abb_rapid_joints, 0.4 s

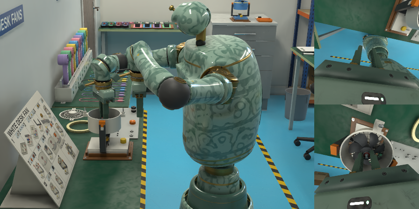R joints 92 17 -75 98 129 -130 -74, 480 -38 148, 0 0 -100, 34 -94 0, 20. L joints 117 50 -82 131 152 -121 114, 367 184 242, -1 -1 -100, -18 -98 1, 26. Torso joints 246. Base. Camera 577 1683 807, -17 -93 -33, -98 17 1
T_ROB_R: MoveAbsJ [92.1,17.3,-75.0,98.1,129.2,-129.7,-74.3], vmax, fine, tool0;
T_ROB_R: g_MoveTo 20.5;
T_ROB_L: MoveAbsJ [116.6,50.3,-81.7,131.2,152.3,-121.2,114.3], vmax, fine, tool0;
T_ROB_L: g_MoveTo 26.1;
Set_torso [246.5];
Set_base [0.0,0.0,0.0];

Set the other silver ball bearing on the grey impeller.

T_ROB_R: MoveAbsJ [91.6,17.5,-75.0,98.3,128.6,-129.5,-74.4], vmax, fine, tool0;
T_ROB_R: g_MoveTo 0.0;
T_ROB_L: MoveAbsJ [116.6,50.2,-81.7,131.1,152.3,-121.2,114.3], vmax, fine, tool0;
